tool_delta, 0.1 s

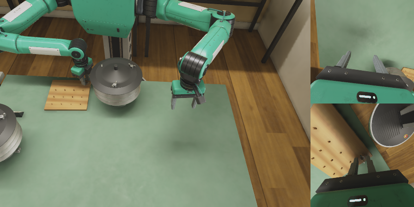R -293 905 837, 0 100 0, 42 -1 91, 25. L 162 702 547, 1 100 0, -99 1 -11, 70. Camera 945, 6 79 62, 100 -8 0

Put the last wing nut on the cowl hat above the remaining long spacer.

R500501514 L500500500
